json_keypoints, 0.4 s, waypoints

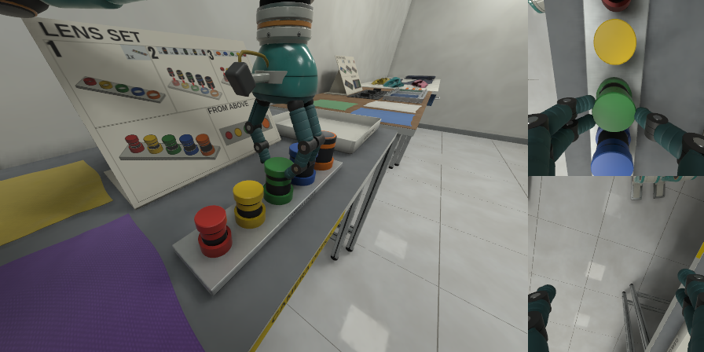R 412 -295 255, 1 0 -100, 0 100 0, 126, tips 0 -75 146, 12 74 147, -12 74 147. L 433 95 81, 1 0 -100, 38 93 0, 40, tips 0 28 145, 12 -30 146, -12 -29 146. Base. Head 20 32. Camera 189 31 209, 80 29 -53, 34 -94 0
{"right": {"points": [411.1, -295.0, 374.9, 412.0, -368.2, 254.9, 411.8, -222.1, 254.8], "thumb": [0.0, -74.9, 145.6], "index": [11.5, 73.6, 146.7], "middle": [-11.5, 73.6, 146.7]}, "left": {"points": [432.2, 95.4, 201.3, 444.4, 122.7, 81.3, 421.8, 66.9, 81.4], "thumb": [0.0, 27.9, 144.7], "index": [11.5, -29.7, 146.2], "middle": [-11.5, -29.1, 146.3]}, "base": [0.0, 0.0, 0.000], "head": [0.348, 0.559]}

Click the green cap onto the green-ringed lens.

{"left": {"points": [432.2, 95.5, 197.8, 441.3, 115.1, 77.7, 424.9, 74.6, 77.8], "thumb": [0.0, 7.3, 137.6], "index": [11.5, -13.1, 142.2], "middle": [-11.5, -13.1, 142.3]}, "head": [0.346, 0.558]}
